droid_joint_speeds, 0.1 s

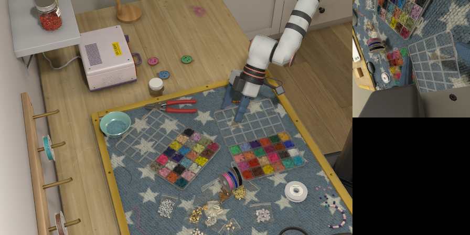R joints -31 37 91 33 -24 50, 324 -400 73, 58 -1 -81, -60 -68 -42, 96. Torso joints 930. Camera 1138 -58 1089, -54 -37 -76, -53 85 -4

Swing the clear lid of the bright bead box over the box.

[-0.38, 0.39, 0.37, -0.10, 0.27, 0.64, 0.00, 0.000]
